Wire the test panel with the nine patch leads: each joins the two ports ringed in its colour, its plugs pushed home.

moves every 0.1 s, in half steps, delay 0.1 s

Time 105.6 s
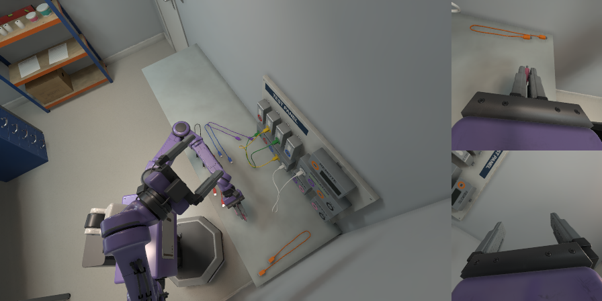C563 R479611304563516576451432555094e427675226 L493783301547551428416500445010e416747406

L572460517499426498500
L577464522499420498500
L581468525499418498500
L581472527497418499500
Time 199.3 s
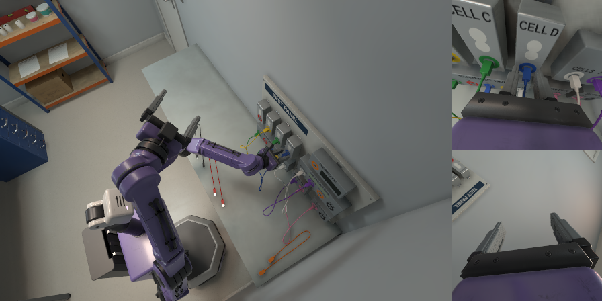C563 R460611340529516594434432532094e443675248 L544743364577548541547500412033e425724373

hold
hold
hold
hold
L476492487
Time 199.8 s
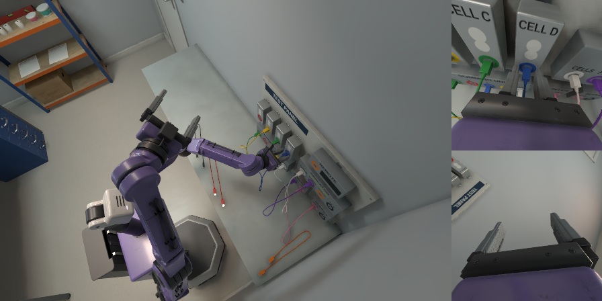C563 R460611340529516594434432532094e443675248 L544744364577548541548500412033e425724373

L451484475
L418470461501506502500
L396460456501514502500
L379458451501536502500
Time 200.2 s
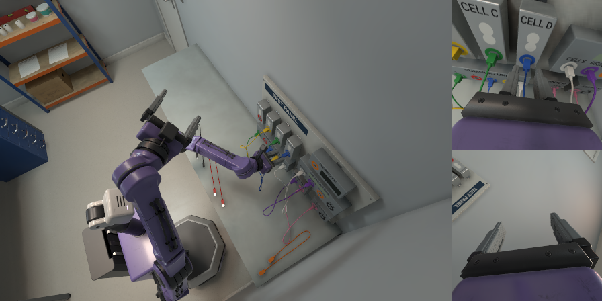C563 R461611340529516594434432532094e443675248 L536740360578548540546500411033e421721377

L369468453498558501517
L370486456498574501500
L375504459499580503500
L382524461501582502500
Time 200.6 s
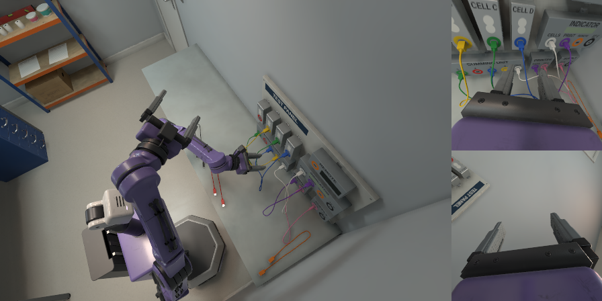C563 R460611340529516594434432532094e443675247 L514736352586549513515500401050e404719394

L389542461501582502500
L392560464500582500500
L394576465498582501500
L396590469498584501500e413578529
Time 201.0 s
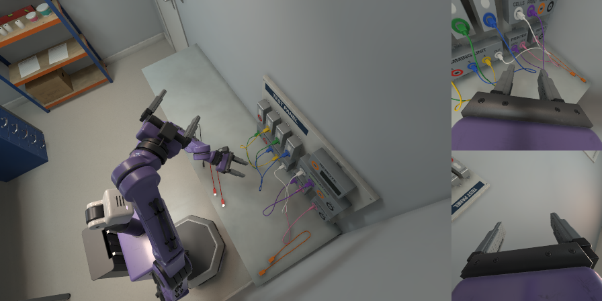C563 R460611340529516594434432532094e443675248 L495743345582550472468501405050e384730407

L398602470498584501500
L401616471498584501500
L405626472497582499500
L412630473497578499500
